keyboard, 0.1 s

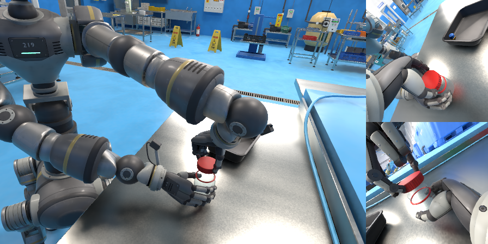R 88 423 440, 80 33 51, 55 -3 -84, 48, tips 13 9 104, 18 69 105, 3 71 105, -10 70 102, -23 66 92. L 87 351 438, 0 100 -1, 49 -1 -87, 50, tips 13 -11 104, 20 -76 107, 5 -70 106, -9 -36 47, -19 -35 43. Camera 461, 3 48 88, 100 -7 0

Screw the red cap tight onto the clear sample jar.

R> x15 L> a1 f2 w1 x15
